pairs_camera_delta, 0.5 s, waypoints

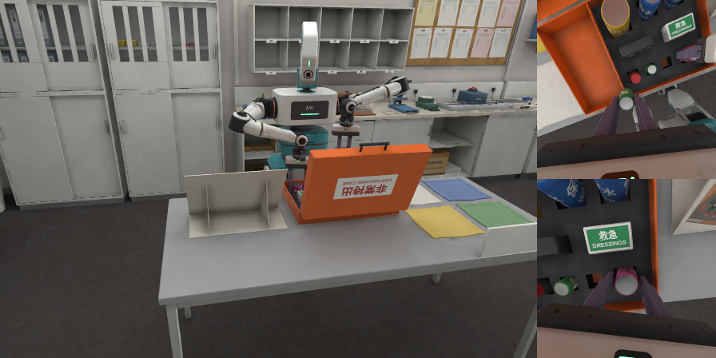R 146 46 1780, -2 91 41, -100 -4 4, 57. L 376 -111 1786, -1 91 41, -100 -3 3, 32. Base. Camera 823, 1 -91 -41

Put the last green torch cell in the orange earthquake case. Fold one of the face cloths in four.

R: position x=+1 y=-59 z=-27 | L: position x=+0 y=+0 z=+0 grip=-32 | base forward=+0 left=+0 turn_left=+0.0
